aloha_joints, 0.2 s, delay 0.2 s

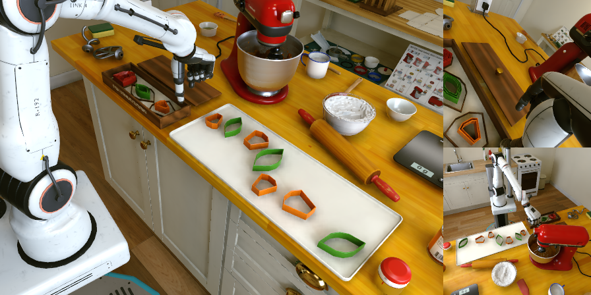R joints -21 6 117 20 28 -44, 565 258 992, -1 2 -100, 81 59 0, 42, tips 22 23 177, 21 110 178, 9 62 105, -14 57 94, -30 55 84. Torso joints 501. Base. Camera 39 -600 1649, 47 58 -67, 81 -58 6
[-0.359, 0.099, 2.038, 0.347, 0.484, -0.761, 0.31, 0.022, 0.023, 0.177, 0.021, 0.110, 0.178, 0.009, 0.062, 0.105, -0.014, 0.057, 0.094, -0.030, 0.055, 0.084, 0.501, 0.000, 0.000, 0.000]

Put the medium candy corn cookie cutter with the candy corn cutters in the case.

[-0.224, 0.095, 2.085, 0.133, 0.393, -0.414, 0.31, 0.022, 0.023, 0.177, 0.021, 0.110, 0.178, 0.009, 0.062, 0.105, -0.015, 0.057, 0.094, -0.030, 0.055, 0.084, 0.501, 0.000, 0.000, 0.000]
